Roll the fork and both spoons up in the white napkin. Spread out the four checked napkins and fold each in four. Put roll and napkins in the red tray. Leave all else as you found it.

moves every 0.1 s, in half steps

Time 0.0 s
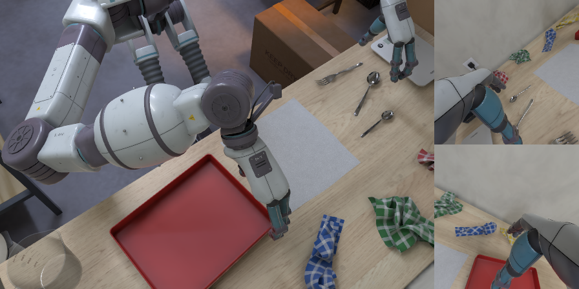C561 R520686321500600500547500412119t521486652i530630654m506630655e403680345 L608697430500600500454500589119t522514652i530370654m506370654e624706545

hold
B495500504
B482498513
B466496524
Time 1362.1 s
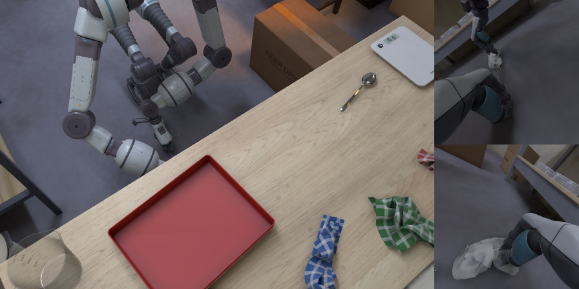C561 R474935433500600500600500503000t520548653i530565656m506565652e354827460 L425945499500600500435500576000t523452652i532437654m506433653e496861588

R466486475500510500500
R460486472500510500500
R457488468500510500500
R457492470500510500500e469480493
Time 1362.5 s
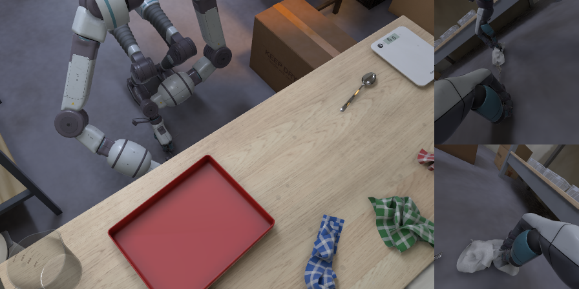C561 R467933428500600500600500496000t520548653i530565656m506565652e347824460 L425945499500600500435500576000t523452652i532437654m506433653e496861588

R458496474500508500500
R458500476500506500500
R453504484500506500500
R447506487500506500500
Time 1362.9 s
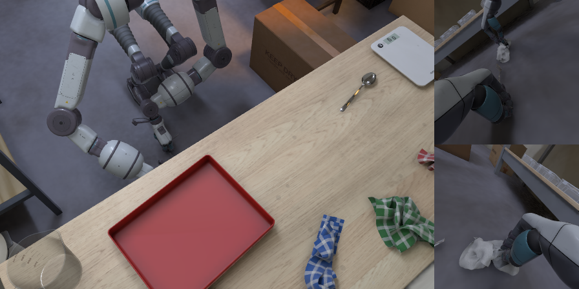C561 R459932423500600500600500491000t520548653i530565656m506565652e341821459 L425945499500600500435500576000t523452652i532436654m506433653e496861588

R444508493500504500500
R442510493500504500500
R444512499500504500500
R444510499500504500500
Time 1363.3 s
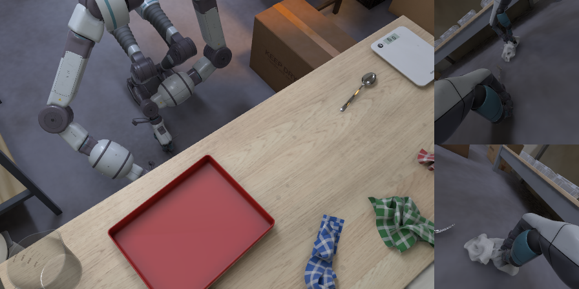C561 R447934421500600500599500487000t520548653i530565656m506565652e333818461 L425945499500600500435500576000t523452652i532436654m506433653e496861588

R449510503500504500500
R456510502500504500500
R465510505
R472508503
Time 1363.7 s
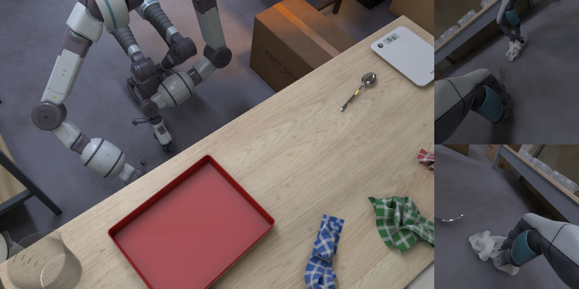C561 R436936422500600500599500485000t520548653i530565656m506565652e327816463 L425945499500600500435500576000t523452652i532436654m506433653e496861588

R484504500
hold
hold
hold
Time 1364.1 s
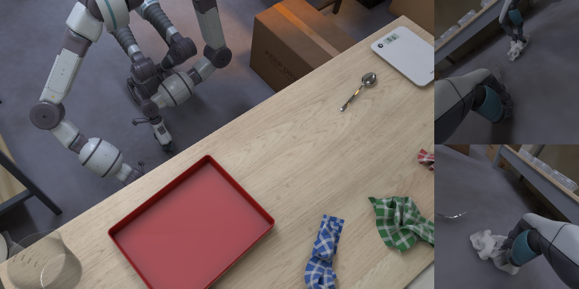C561 R434937422500600500599500485000t520548653i530565656m506565652e326815463 L425945499500600500435500576000t523452652i532436654m506433653e496861588

hold
hold
hold
hold
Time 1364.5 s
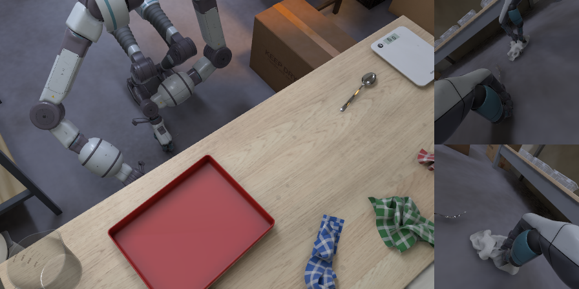C561 R434937422500600500599500485000t520548653i530565656m506565652e326815463 L425945499500600500435500576000t523452652i532436654m506433653e496861588

hold
hold
hold
hold
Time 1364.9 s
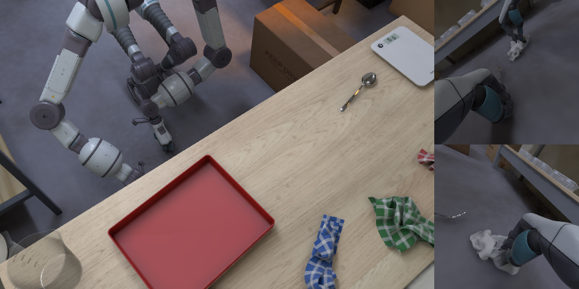C561 R434937422500600500599500485000t520548653i530565656m506565652e326815463 L425945499500600500435500576000t523452652i532436654m506433653e496861588

R500510500
R500520500
R500524502e512508499
R500522500
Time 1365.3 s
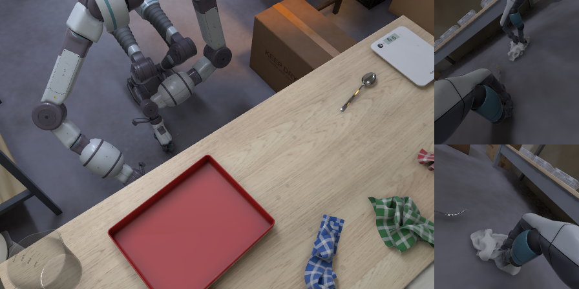C561 R434940422500600500599500485000t520548653i530565656m506565652e328817464 L425945499500600500435500576000t523452652i532436654m506433653e496861588

R498514500
R500506500
hold
Lt505483494i497516493
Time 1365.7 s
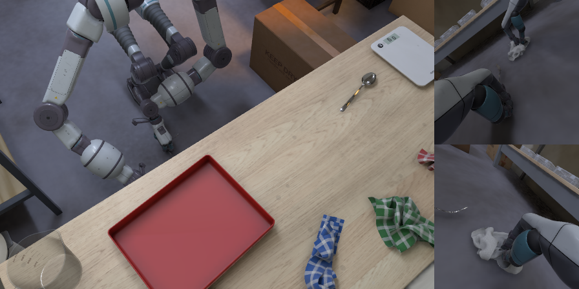C561 R434942422500600500599500485000t520548653i530565656m506565652e329818464 L425945499500600500435500576000t523452652i532436654m506433653e496861588

hold
hold
R500498500t504523490i499484493m500500499
Rt502502497i500503498m500510501
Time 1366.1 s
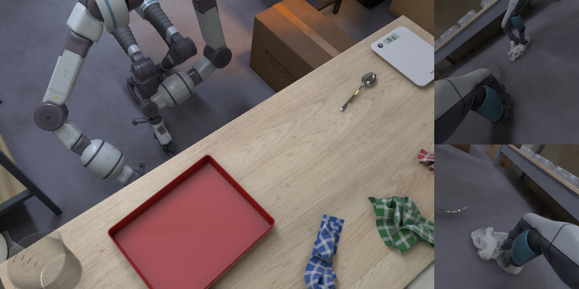C561 R434942422500600500599500485000t520548653i530565656m506565652e329818464 L425945499500600500435500576000t523452652i532437654m506433653e496861588

R500496500t501487500i499516500m500517502
R500496500t501483501i499519499m500517502
R500496500t501484502i499516500m500510502
Rt500494501i500506500m500503501
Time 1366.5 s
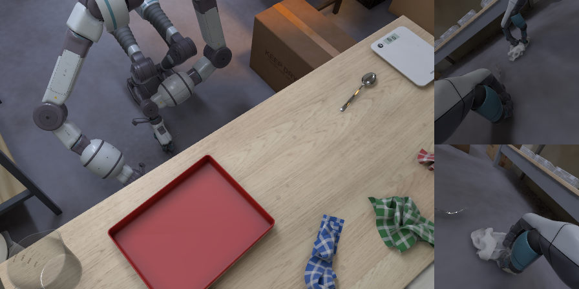C561 R434941422500600500599500485026t521536653i530581655m506582654e328817464 L425945499500600500435500576000t523452652i532437654m506434653e496861588

R500498500t500499500
Ri500499500
hold
hold
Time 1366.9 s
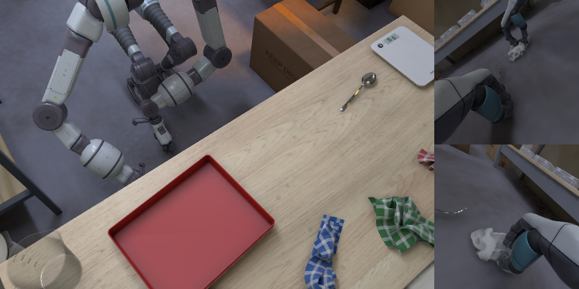C561 R434941422500600500599500485031t521533653i530584655m506584655e328817464 L425945499500600500435500576000t523452652i532437654m506434653e496861588

hold
R500478502
R498456502
R496434502
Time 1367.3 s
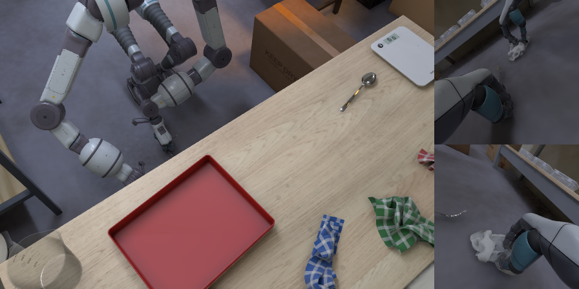C561 R434936422500600499599500485031t521533653i530584655m506583655e326815463 L425945499500600500435500576000t523452652i532437654m506434653e496861588

R497430506
R498434504
R498448504
R500472502
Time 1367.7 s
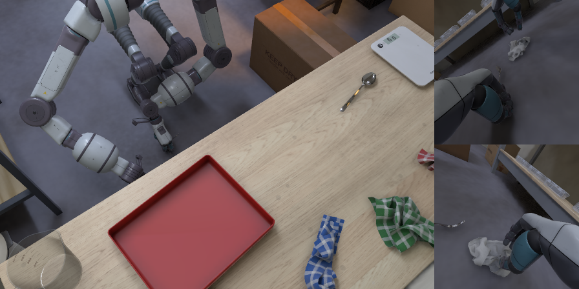C561 R433923423500600499599500485031t521533653i530584655m506583655e320808462 L425945499500600500435500576000t523452652i532437654m506434653e496861588

R500490500
hold
Lt504482494i497517492m500506497
hold
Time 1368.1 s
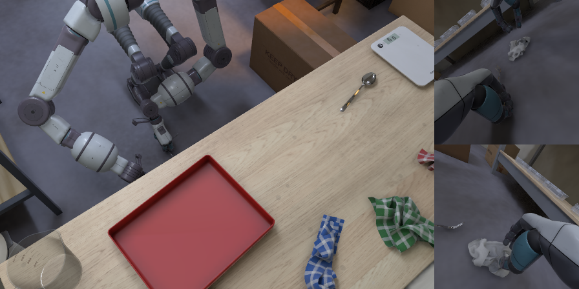C561 R433922423500600500599500485031t521533653i530584655m506583655e319807462 L425945499500600500435500576000t523452652i532437654m506434653e496861588

Rt501500500i500501500
Rt522510500i501518501m500508502
Rt550531489i503548496m500527505 Lt504482493i494517491
Rt560553470i506570481m500566498
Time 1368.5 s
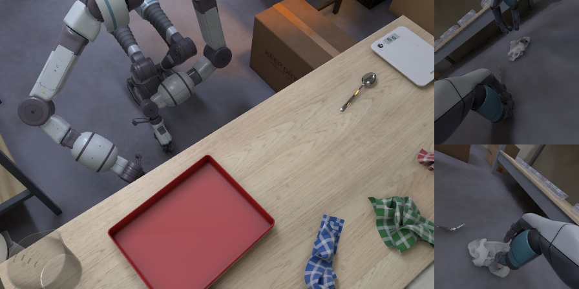C561 R433922423500600500599500485036t547543653i531606656m506594658e319807462 L425945499500600500435500576000t524452652i535438653m506434653e496861588

Rt540568452i506563473m500583480
Rt505566447i504541473m501571468
Rt487543465i502520483
Rt492516486
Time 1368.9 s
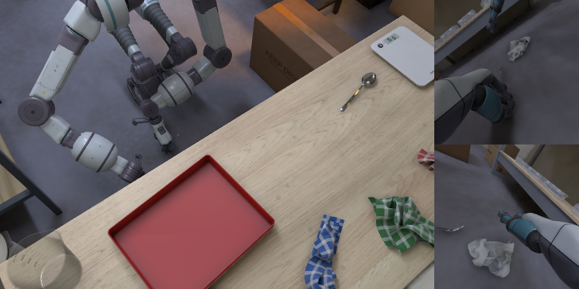C561 R433922423500600500599500485036t583622594i537672625m506685632e319807462 L425945499500600500435500576000t523452652i537440652m506433653e496861588

Rt494499503i495488512m500490507 Lt506481493i492515492m501508496
Rt494482514i488449532m499436527
Rt483465517i489410532m500386501
Rt470451508i496405514m502392458 Lt508481493i495515493m500507496
